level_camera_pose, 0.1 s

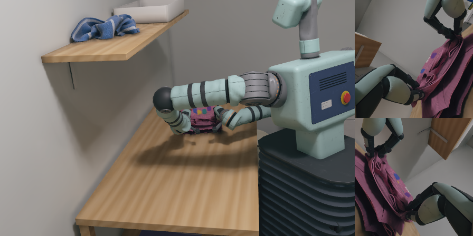R 143 672 1607, -3 72 70, -29 -67 68, 0, tips 9 32 104, 18 40 105, 3 39 105. L -4 672 1600, -3 72 70, -23 67 -70, 0, tips 17 -33 105, 19 -46 107, 2 -41 104. Base. Camera 739, -3 38 93, 100 8 0
R536668652497572570471433568000t500500500i500500500m500500500 L499668650497572570477567430000t500500500i500500500m500500500 B500500500

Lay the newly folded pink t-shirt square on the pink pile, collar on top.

R536669652497573569471434569000t507530485i497481489m501490494 L499669650497573569477566429000t500471485i497523488m503507495
